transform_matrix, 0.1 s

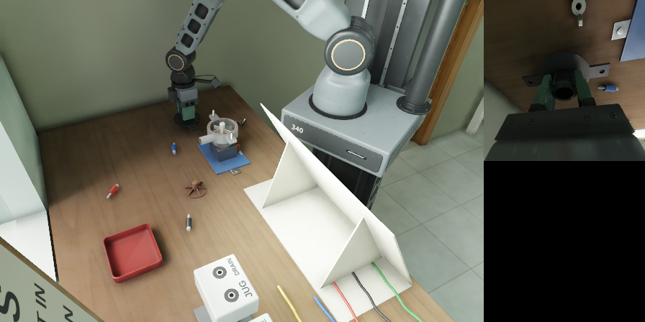R 234 -425 60, 0 -1 -100, 42 91 -1, 34. Base. Camera 904 331 722, -59 -47 -66, -62 78 1
matrix: -0.906 0.424 0.005 0.234 0.424 0.906 -0.008 -0.425 -0.008 -0.006 -1.000 0.060; gripper: 0.034
base: 0.000 0.000 0.000

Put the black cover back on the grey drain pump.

matrix: -0.906 0.424 0.004 0.237 0.424 0.906 -0.006 -0.412 -0.006 -0.004 -1.000 0.109; gripper: 0.000
